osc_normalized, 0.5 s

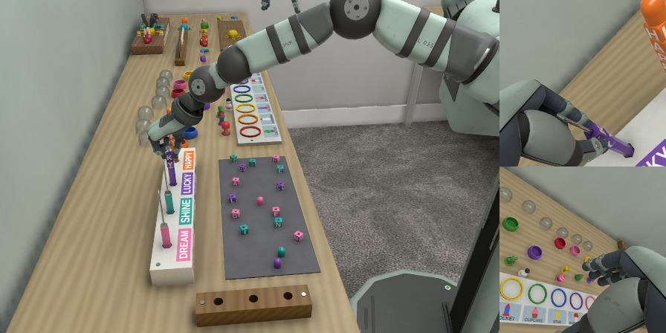R 546 -266 330, 0 0 -100, 97 -26 0, 81, tips 13 -10 103, 18 89 104, 3 90 105, -11 90 102. L 711 207 121, 3 -13 -99, -96 -26 1, 4, tips 13 -27 105, 13 -49 106, 6 -38 54, -8 -36 48. Base. Camera 361 940 600, 19 -82 -54, -98 -22 -1

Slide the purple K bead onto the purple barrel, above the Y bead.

[0.000, 0.000, 0.000, 0.000, 0.000, 0.000, -1.00, 0.000, 0.000, 0.000, 0.000, 0.000, 0.000, 0.000, 0.000, 0.000, 0.000, 0.000, 0.000, 0.000, 0.002, -0.022, 0.000, 0.000, 0.000, 0.85, -0.002, 0.064, 0.015, -0.012, -0.064, 0.018, 0.000, 0.000, 0.000, 0.000, 0.000, 0.000, 0.000, 0.000, 0.000]
